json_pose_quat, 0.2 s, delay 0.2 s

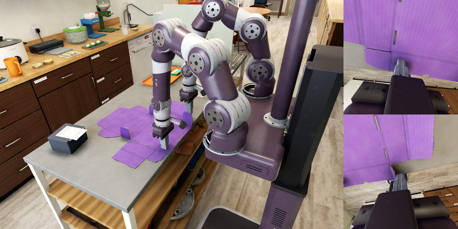R 352 -129 68, -1 -1 -100, 1 -100 1, 0. L 351 106 15, 0 0 -100, 1 -100 0, 0. Base. Camera -114 739 673, 47 -71 -53, -85 -53 -5
{"right": {"position": [0.352, -0.129, 0.068], "rotation": [0.004, 1.000, 0.003, -0.003], "gripper": 0.000}, "left": {"position": [0.351, 0.106, 0.015], "rotation": [0.002, -1.000, -0.004, -0.001], "gripper": 0.000}, "base": [0.000, 0.000, 0.000]}

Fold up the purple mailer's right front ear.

{"right": {"position": [0.352, -0.086, 0.055], "rotation": [0.000, 1.000, 0.004, -0.002]}, "left": {"position": [0.351, 0.105, 0.011], "rotation": [0.000, -1.000, -0.004, 0.000]}}
